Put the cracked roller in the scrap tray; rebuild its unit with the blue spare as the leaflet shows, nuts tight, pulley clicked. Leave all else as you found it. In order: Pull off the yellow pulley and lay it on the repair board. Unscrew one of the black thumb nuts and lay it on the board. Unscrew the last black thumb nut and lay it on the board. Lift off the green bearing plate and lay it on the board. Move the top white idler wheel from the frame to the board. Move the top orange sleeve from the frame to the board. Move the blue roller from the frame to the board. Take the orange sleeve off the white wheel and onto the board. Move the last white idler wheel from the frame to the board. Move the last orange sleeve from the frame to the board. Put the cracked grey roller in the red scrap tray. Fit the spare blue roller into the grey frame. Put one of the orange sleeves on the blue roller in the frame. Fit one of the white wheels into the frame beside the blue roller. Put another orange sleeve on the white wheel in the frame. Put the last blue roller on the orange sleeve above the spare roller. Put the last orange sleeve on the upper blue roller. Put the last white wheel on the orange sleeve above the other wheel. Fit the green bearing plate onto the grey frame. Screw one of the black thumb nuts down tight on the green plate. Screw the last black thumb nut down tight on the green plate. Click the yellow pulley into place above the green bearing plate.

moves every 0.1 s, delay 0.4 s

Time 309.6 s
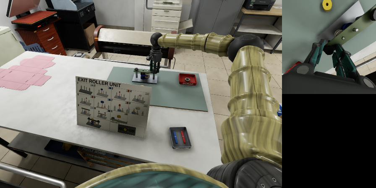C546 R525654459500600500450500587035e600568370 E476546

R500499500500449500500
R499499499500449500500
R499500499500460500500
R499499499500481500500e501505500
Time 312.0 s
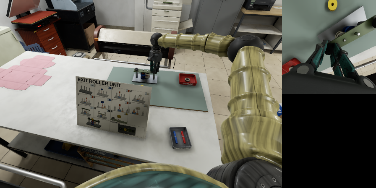C546 R525653459500600500455500589021e601568370 E476546

R500500499500551500500
R500500499500552500500
R500500499500552500500e500499500
R500500499500552500500
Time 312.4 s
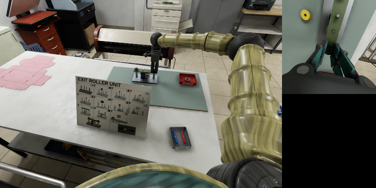C546 R525653459500600500532500595021e600566370 E476546

R500500499500552500500
R500500499500551500500
R500500499500551500500
R500500499500552500500
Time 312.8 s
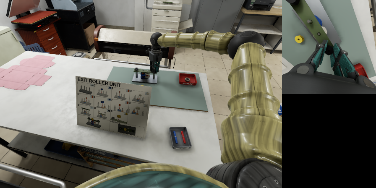C546 R525653459500600500590500544021e599565370 E476546

R500500499500552500500e499497500
R500500499500551500500
R500500499500551500500
R500500499500552500500
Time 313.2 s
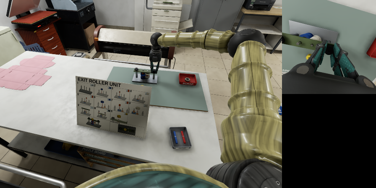C546 R525653459500600500595500468021e598563370 E476546

R500500499500552500500e499496500
R500500499500552500500
R500501499500552500500
R500501499500540499500
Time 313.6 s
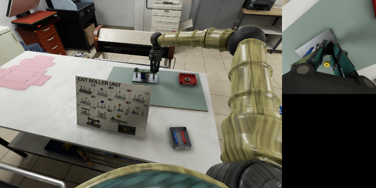C546 R525653459500600500545500411021e598561370 E476546

R500501499500519499500
hold
hold
R500500499500499500514
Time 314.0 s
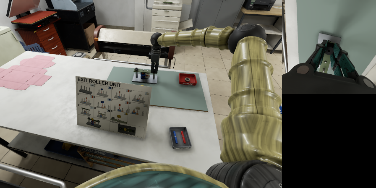C546 R525653460500600500470500405021e597558370 E476546

hold
hold
R499499499
R499499499500496499500
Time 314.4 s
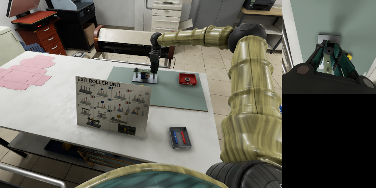C546 R525653459500600500461500408021e596558370 E476546

R499499499500478499500e502506500
R499499499500459500500
R500500500500450501500
R500499500500449500500
